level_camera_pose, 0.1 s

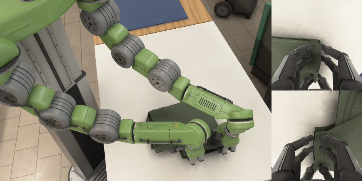R 101 1028 529, 1 98 22, -27 -21 94, 16, tips 18 -17 146, 18 15 145, -18 14 145, -18 -14 145. L 224 1030 563, -13 98 18, 27 21 -94, 14, tips 19 16 146, 18 -14 145, -18 -15 146, -18 15 146. Base. Camera 1064, -10 75 65, 99 13 0
R525757382501598522473479594016t500500500i500500500m500500500r500500500 L556758391487598518527521406014t500500500i500500500m500500500r500500500 B500500500

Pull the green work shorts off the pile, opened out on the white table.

R525757382501598522473479594028t500497502i500510503m500511503r500494502 L556758391487598518527521406015i500499500
